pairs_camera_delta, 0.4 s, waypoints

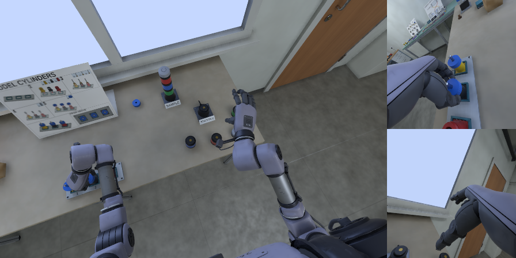R 150 -87 636, -13 -42 90, 24 -89 -38, 96, tips 15 -12 123, 26 105 124, 5 106 125, -16 106 122, -40 102 103. L -480 225 741, 0 37 93, 70 -66 26, 40, tips 15 -19 124, 23 -73 125, 5 -76 125, -11 -40 66, -27 -37 60. Base. Camera 1685, 0 -36 -93

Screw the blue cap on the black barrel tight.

R: position x=+0 y=+0 z=+0 | L: position x=+1 y=+1 z=+2 rotation rx=+0.0 ry=+6.4 rz=+16.5 grip=-18 thumb thumb_x=+2 thumb_y=-22 thumb_z=-5 index index_x=-1 index_y=+11 index_z=-2 middle middle_x=+0 middle_y=+13 middle_z=-3 ring ring_x=+0 ring_y=+0 ring_z=-4 little little_x=+0 little_y=+0 little_z=-3 | base forward=+0 left=-1 turn_left=+0.0
